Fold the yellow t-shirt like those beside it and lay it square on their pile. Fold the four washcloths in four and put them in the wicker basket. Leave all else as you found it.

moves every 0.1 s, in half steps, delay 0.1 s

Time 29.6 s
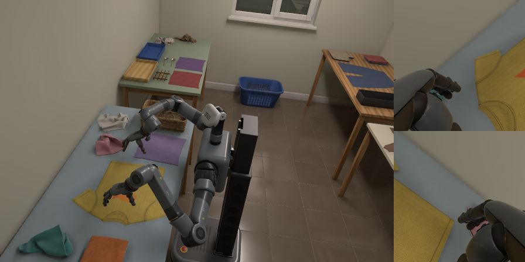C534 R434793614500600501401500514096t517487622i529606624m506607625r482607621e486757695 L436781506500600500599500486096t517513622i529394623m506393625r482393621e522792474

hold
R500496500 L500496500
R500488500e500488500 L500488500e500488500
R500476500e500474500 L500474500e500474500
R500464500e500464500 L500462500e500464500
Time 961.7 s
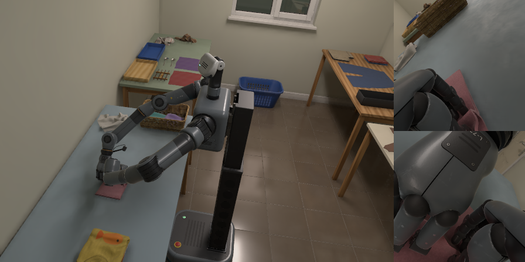C534 R402818578500600501483501401012t517529624i525560626m506555625r487555621e466731648 L423818576499600500491500400014t516473624i524444626m506441625r487444621e470724501

R500512503t500503499m500494499r501494500 L500510497m500507499r500505500
R500512503i500498499m500493499r501494500 Lm500507499r500505500
Rt501513497i499492497m500497498 Li500503499m500502499r500505500
Rt502524493i499486495m500495497 L500510494t502483496i499510497m500504497
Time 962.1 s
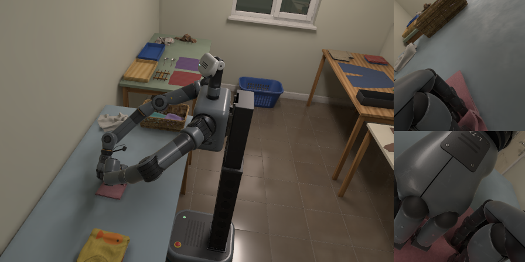C534 R402818578500600501483501401008t516530624i524558625m506550625r487548621e466731648 L423818576499600500491500400013t516474624i524445625m506444626r487449622e470724501

R500510503t504534487i498481492m500493495 Lt503472491i499516494m500507496r500503499
Rt504533486i498481492m500491495 Lt504466487i498519491m500510495
Li498519491
Lt505469488
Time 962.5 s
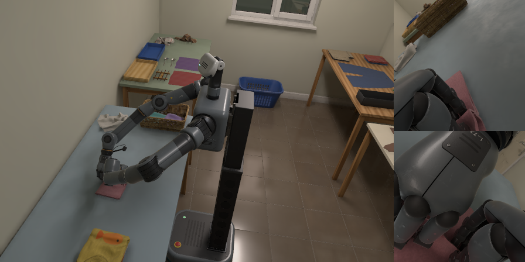C534 R402818578500600501483501401004t516534624i524556625m506552625r487547621e466731648 L423818576499600500491500400006t515469623i524448625m506445625r487450622e470724501

Rt505532486 Lt505469488m500510496
R499512501 Li498519492
Ri498481492m500489495 Lt505468487m500511495
Li498520491
R499510501 Lm500511495
L501512496t505467487
Li498520491
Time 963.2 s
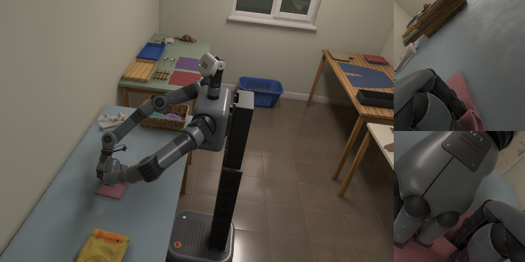C534 R402818578500600501483501401003t516534624i524555625m506552625r487547621e466731648 L423818576499600500491500400006t515469624i524448625m506446625r487450622e470724501

Lm500511495
hold
L501510496
Lt505466486i498520491m500511495
R500512503
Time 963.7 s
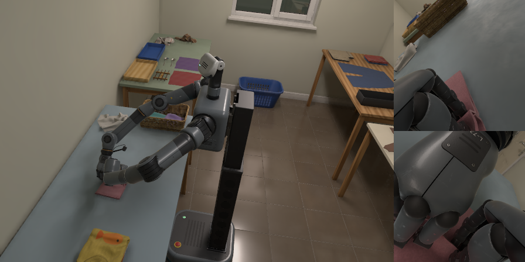C534 R402818578500600501483501401003t516534624i524555625m506552625r487547621e466731648 L423818576499600500491500400005t515470624i524449625m506447625r487450622e470724501

L501512496
R499510501 Lt505465486m500512495
hold
L501510496
hold
R500512503
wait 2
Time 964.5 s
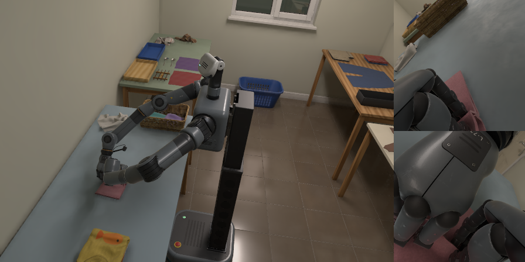C534 R402818578500600501483501401003t516534624i524555625m506552625r487547621e466731648 L423818576499600500491500400005t515470624i524450625m506448625r487451621e470724501

R499510501
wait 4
R499500504 L501500496
R499486504 L501490496497500497500
R500470503t505533486e488470519 L501476496t506464486
R501458501 L501464496
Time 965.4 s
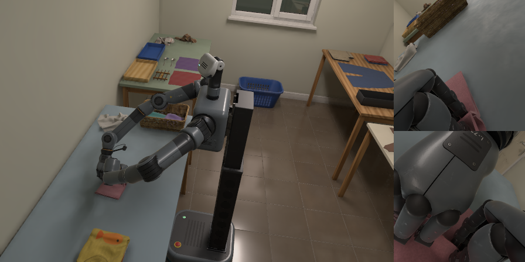C534 R402816578500600501484501401003t516534624i524554625m506553626r487547621e464727651 L423816576500600499491499400004t515470624i524450625m506448625r487451621e470722500

R500448500m500488494 L503454497499502499500
R501446499i498481492 L501448496m500512494
R498442496 L498444493i498520491
R497442492 L498442490
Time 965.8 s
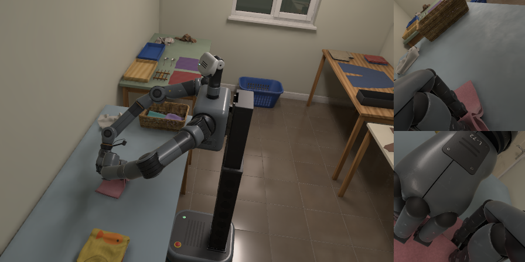C534 R402805578500600501483501401003t516534624i524554625m506553626r487547621e462716655 L423806575500600498490498400004t515470624i524450625m506448626r487451621e471715498

R497440486 L498442487
R498442484 L498444484t505464485
R498448482 L498450482500502500500
R497454477 L497454477
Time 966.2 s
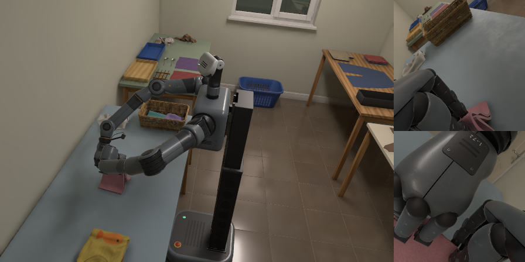C534 R402793575500600501483501401003t516534624i524554625m506553626r487547621e461708654 L423793572500600498490498400004t515470625i524450625m506448626r487451621e474709495

R496462472500502500500 L496462472
R495468470 L495468470
R496472472 L496474472
R497480477 L495480476
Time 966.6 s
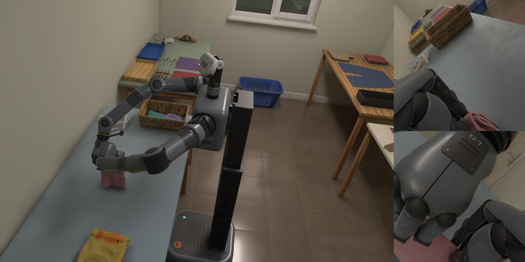C534 R401785569500600501483501402003t516534624i524554625m506553626r487547621e461705649 L422785566500600498490498401004t515470625i524450625m506448626r487451621e478705492

R498490487 L498490487
R498496496
L500500500
hold
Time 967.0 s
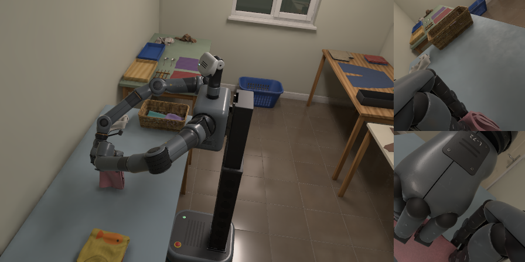C534 R400783567500600502482501402003t516534624i524554625m506553626r487547621e462705648 L421783563500600498490498401004t515470625i524450625m506448626r487451621e479704492

L500500500500502500500
hold
hold
hold
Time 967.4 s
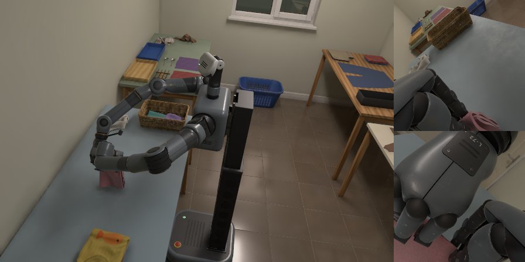C534 R400783567500600501482501402003t516534624i524554625m506553626r487547621e462705648 L421783563500600498489498401004t515470625i524450625m506448626r487451621e479704492

hold
hold
hold
hold
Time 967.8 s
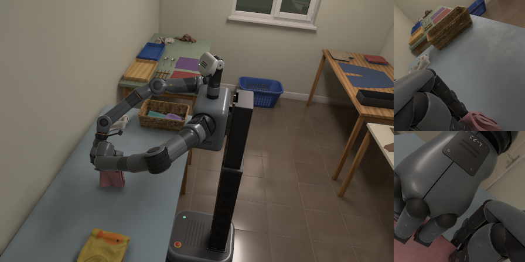C534 R400783567500600501482501402003t516534624i524554625m506553626r487547621e462705648 L421783563500600498489498401004t515470624i524450625m506448626r487451621e479704492

hold
hold
hold
hold
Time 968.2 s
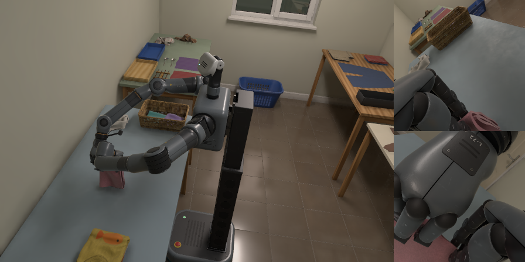C534 R400783567500600501482501402003t516534624i524554625m506553626r487547621e462705648 L421783563500600498489498401004t515470624i524450625m506448626r487451621e479704492

hold
hold
hold
R502508507497500500500 L503510508
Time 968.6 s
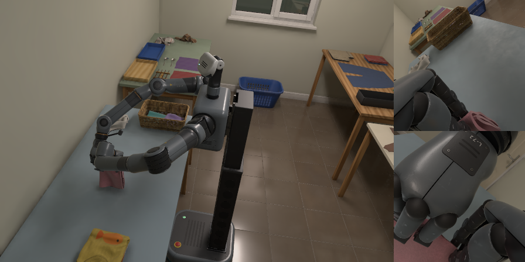C534 R400783567500600501482501402003t516534624i524554625m506553626r487547621e462705648 L421783563500600498489498401004t515470624i524450625m506448626r487451621e479704492

R503518514 L505518515497500500500
R503526523494500500500 L505524521
R505526527492500500500 L505524527497500500500
R505524535490502502500 L507524537493502502500
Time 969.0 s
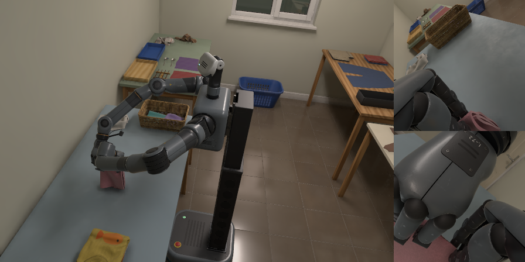C534 R401787570500600498482498402003t516534624i524554625m506553626r487547621e461707653 L422788567500600497489497401004t515470625i524450625m506448626r487451621e476706494

R507520545489500503500 L508518544489500503500
R509516552486500503500 L510516551486500503500
R509518558484500502500m500487494 L510516556484500502500
R509522561480500501500 L510520559480500503500
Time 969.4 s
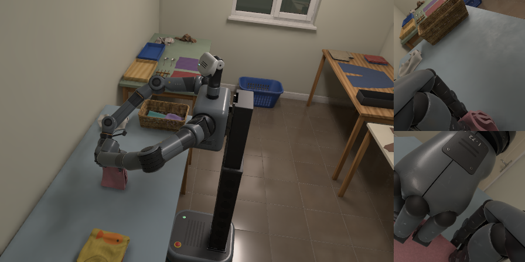C534 R402791579498599489482488402003t516534624i524554625m506553626r487547621e461711668 L423792576499599488489488401004t515470625i524450625m506448626r487451621e469707500

R509528561476500502500 L510524559475500504500
R509532561472500504500t505533485 L510530559472500504500
R510536559472500504500 L511532558472502504500
R509536555472500504500 L511532552472502504500
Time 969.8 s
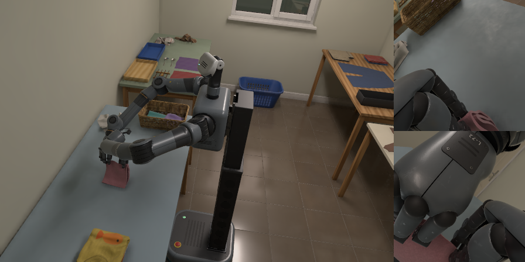C534 R404797591496595470483470406003t516535624i524554625m506553627r487547621e467725685 L425798588496595470489470405004t515470625i524451625m506449625r487451621e457707514

R507536548470500505500 L511532546470500505500t506463485
R507534542470500505500t505533486 L508532541470500505500e459494593
R507532539472500504500e522542512 L508530538470500505500e466496591
R505532538475500504500i498480491e531552502 L507528537473500505500
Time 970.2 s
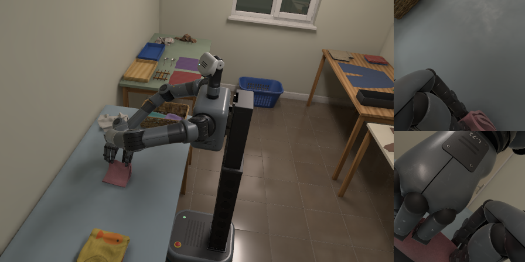C534 R405804600493586450484450415002t516535624i524555626m506554627r487547621e475739691 L427804597493587450490450414004t515471625i524451624m506449625r487451621e448707533

R505528535475500504500 L508526535473500505500
R508532535475500504500 L509526534475500504500
R507524531476500505500m500485492 L509524534477502503500
R505522530480500503500 L508522529480502503500
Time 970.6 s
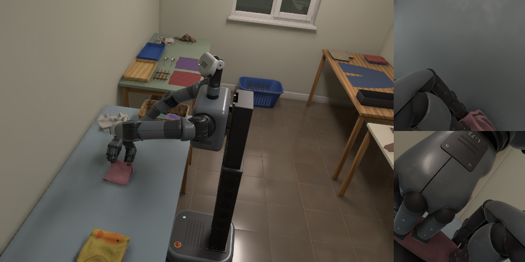C534 R406809608490575434486434427002t516536624i524555626m506554627r487547621e482750689 L428810604491575435492434425004t515471625i524452624m506449625r487452621e445710550

R505520527483500503500 L505520527482500505500
R503516523484500502500 L503516523486500503500
R503514517487500502500 L505512518487500502500
R502508507 L505508510
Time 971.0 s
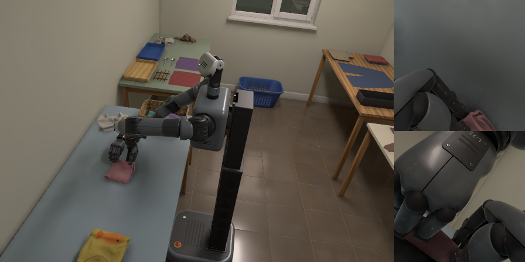C534 R407813613489566425487425436002t516537624i524556626m506555627r487547621e484755684 L428813609489566426493425434004t515471625i524452624m506449625r487452621e446713562

hold
R500500500
hold
R501500501499500499500
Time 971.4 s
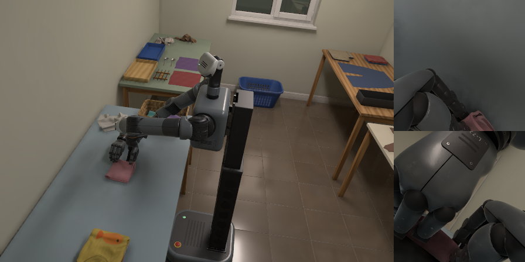C534 R407813613489564424487424437002t516537624i524556626m506555627r487547621e484755684 L429814610489564424494424436004t515471625i524452624m506449625r487452621e446714563

Lt506463486i499517492
Rt503522491i499487494m500491494r500505500 Lt504472490i499508496m500504497r500496501
R499498501t502503498i500502498m500504497r499512500 L500498500t503490497i501493500m500491500r499486501
Rt501490500i501511499m500514499r498520500 L499498501t502504499i502483501m500488499r498483500
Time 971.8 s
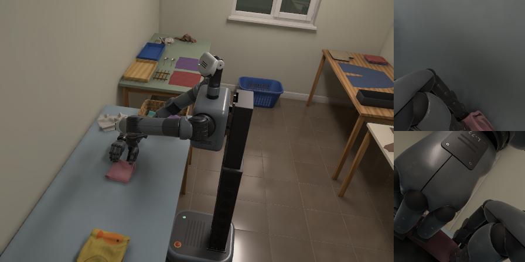C534 R407813614489564424487423437003t516537624i524557626m506556627r487550621e484755683 L429814610489565424494424436005t515470625i524450625m506448625r487449621e446714563

R500498503t501487500i501512499m500512499 L500498503t502506499i502483500m500485500
R501498501t500486500i501511499m500509498r499508500 Lt502508500i501485499m500487500r499492499
R500498503t500494500i500504500m500503499r500503500 L500498503499500501500t501504500i501494499m500494500r500495500
R501498501t500499500m500500499 Lt500501500i500499500
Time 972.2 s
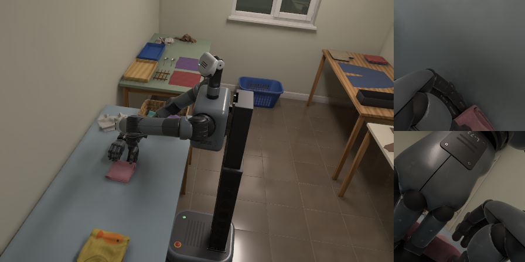C534 R407813614489564424487423437029t517524623i526570624m506569624r486567621e484755684 L429814611489564424494424436028t517475624i526431624m506430625r486433621e446714563

Lr500499500
Ri500499500 Lm500501500
R500500500 Li500501500
hold
hold
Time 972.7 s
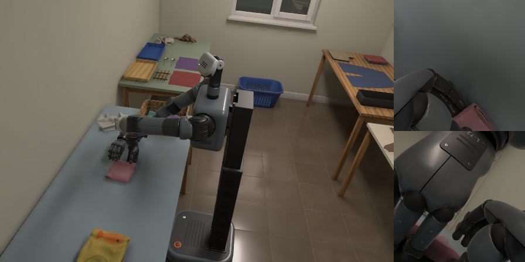C534 R407813614489564424487423437028t517524623i526569625m506569624r486568621e484755684 L429813611489564424494423436028t517476624i525431625m506431624r485431621e446714564

hold
hold
R501498499
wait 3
R502498513 L500498514
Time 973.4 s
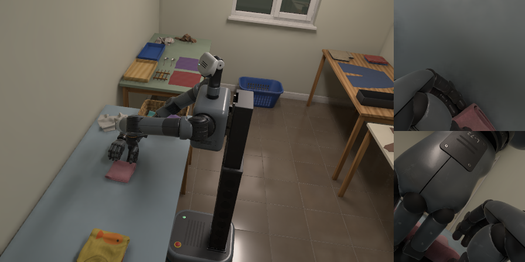C534 R407813614489564424487423437028t517524623i526569625m506569624r486568621e484755685 L429813611489564424494423436028t517476624i525431625m506431624r485431621e446714564

R504496525501500501500 L504494528501500499500
R504488534506500500500 L507488534504500498500
R504478534510498498500 L507480534510500498500
R504466528514498497500 L504466528517498500500
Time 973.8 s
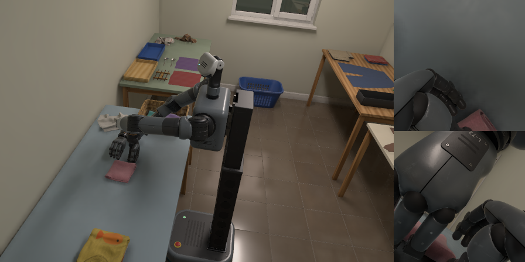C534 R408810621489567427487426434028t517524623i526569625m506569624r486568621e485752692 L430811618489567426493426434028t517476624i525431625m506431624r485431621e447714566

R503462520516500498500 L502456516520498499500
R502462513516500498500 L503454503523496499500
R503468508514500500500 L508456494523494499500
R504472507513500501500 L511454488525492499500
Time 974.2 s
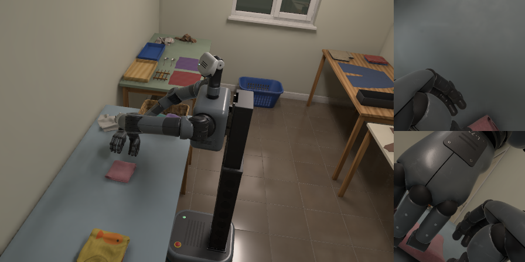C534 R409803624490575435486434426028t517524623i526569625m506569624r486568621e486744702 L431802620491578438495437422028t517476624i525432625m506431624r485431621e445707556

R504476504511500500500 L515456484527490501500
R504478504513500498500 L516456480527490501500
R506480503514502500500 L519458474527492501500
R506484500514502500500 L518460473528490502500
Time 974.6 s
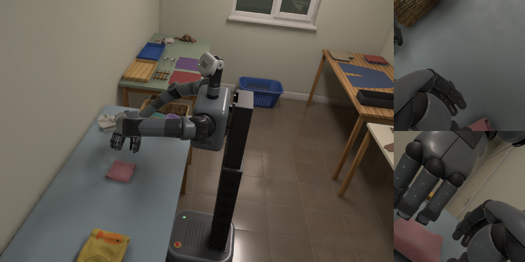C534 R410799626490581443485442420028t517524623i526569625m506569624r486568621e486737707 L434793616494589455501455411028t517475624i525432625m506431624r485431621e446701539

R504486498513500498500 L518464470530488501500
R504488498510500498500 L516466463528486499500
R504490496510500498500 L513466452527484501500
R504492496510500498500 L513468443527484501500
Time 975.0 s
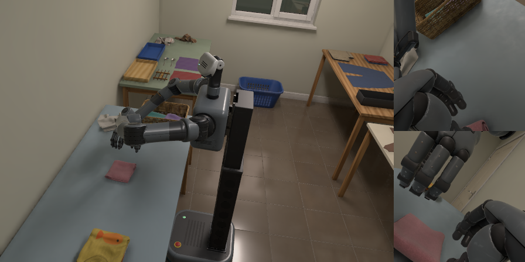C534 R411797625491586450484449415028t517524623i526569625m506569624r486568621e485732710 L438786609496597474511475404028t517475624i525432625m506431624r485431621e454698519

R504492496510500498500 L512470435527484501500
R504494496511500497500 L511472428527482501500
R503492494510498498500 L506474423528482499500
R504494496510500498500 L505480422528484499500
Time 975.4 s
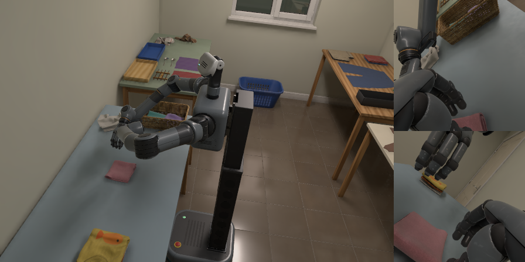C534 R411795625492590457484456412028t517524623i526569625m506569624r486568621e484728710 L440779595497600495523496403028t517475624i525432625m506431624r485431621e472696498

R504496496510500498500 L501486424527484501500
R505498494510500498500 L495492427524486501500
R505498494510500498500 L491498428520486502500
R507500493510500498500 L488504431514488502500
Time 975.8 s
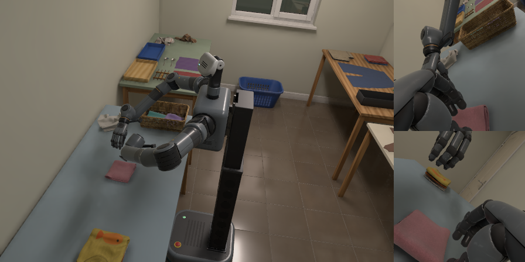C534 R413795624493593464484463408028t517524623i526569625m506569624r486568621e482724710 L440777579495599512534513407028t517475624i525432625m506431624r485431621e493695486

R505502491507500498500 L490504435509490503500
R505506491507500498500 L490504435506492503500
R507506490508500497500 L491504439506494503500
R508506488507500498500 L491504442506494503500
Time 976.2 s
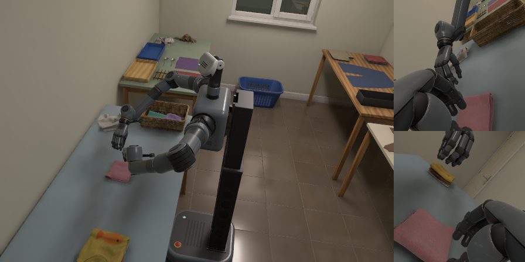C534 R414796622495595470483469406028t517524623i526569625m506569624r486568621e480721709 L438777566493598518539519410028t517475624i525432625m506431624r485431621e504691484

R507506490507500498500 L491502445506492503500
R507508493507500498500 L493500449504494501500
R505508491506500500500 L494500453503496503500
R505508491506500500500 L495502459503496503500
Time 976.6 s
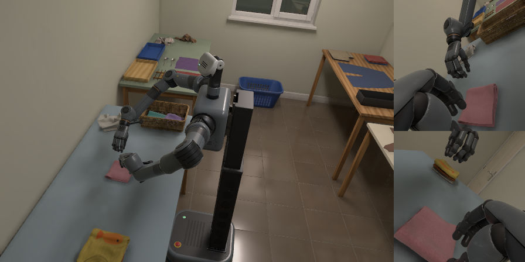C534 R415798620495596474483474405028t517524623i526569625m506569624r486568621e479719707 L437777555490597521542523412028t517475624i525432625m506431624r485431621e509686484

R505506494 L495500468501496501500
L497500480
R501500499
hold
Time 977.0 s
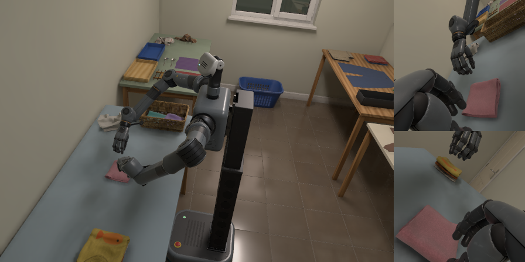C534 R416799619495597476483475405028t517524623i526569625m506569624r486568621e478719707 L436777550489597521544524413028t517476624i525432625m506431624r485431621e511685484

hold
L500500500
R501500499t500497500i500503500m500504500r500504500
R505506491501500499500t500491500i501509500m500509500r499510500
R509512484503498500500t500489500i501511500m500512500r499511500
R512518478503498500500t500491500r499508500
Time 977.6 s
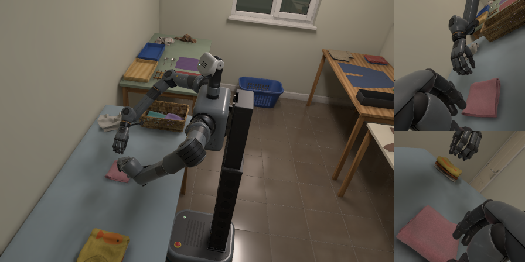C534 R417800618496597476483476404039t517519623i526575625m506575624r485575621e477719706 L436777550489597521543524413028t517475624i525432625m506431624r485431621e511685484

R512524476503500500500
R514530477504500498500
R512534481i500501500
R509534484503500500500
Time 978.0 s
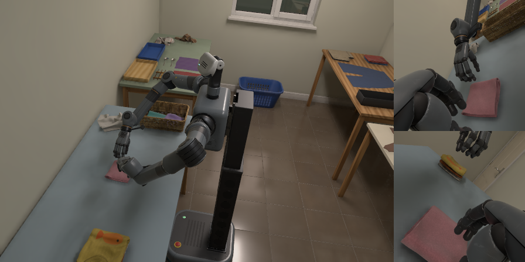C534 R420805613497598479483479404052t517513623i527580625m506581624r484581621e475722702 L436777550489597521543524413028t517476624i525432625m506431624r485431621e511685484

R507534490
R505528494
R506524497
R501514499
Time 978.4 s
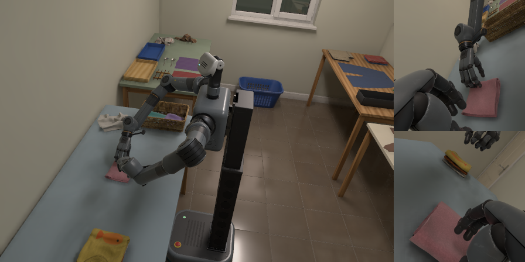C534 R421812611497598480483479404052t517512623i527581625m506581624r484581621e475726700 L436777550489597521544524413028t517476624i525432625m506431624r485431621e511685484

hold
hold
hold
R500502500
R500508500500502500500
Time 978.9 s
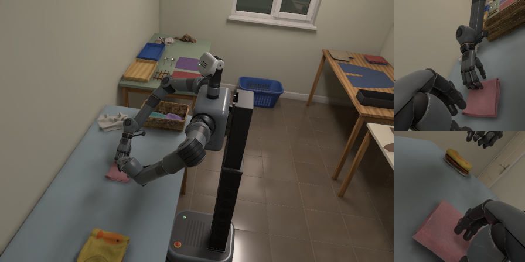C534 R421813611496598480483479404052t517512623i527581625m506581624r484581621e475727700 L436777550489597521543524413028t517476624i525432625m506431624r485431621e511685484

R501512499
R500514500
R500514500
R500514500
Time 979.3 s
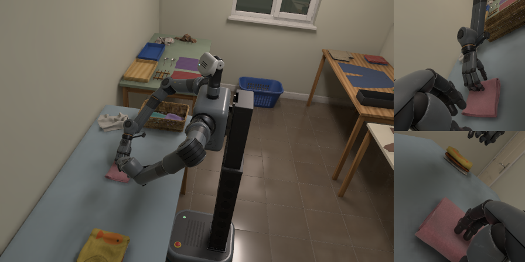C534 R421816611496598480482479404053t517512623i527581625m506581624r484581621e476729699 L436777550489597521543524413028t517475624i525432625m506431624r485431621e511685484

R500512497
R500508497
R500508500m500500501
Rt500501500
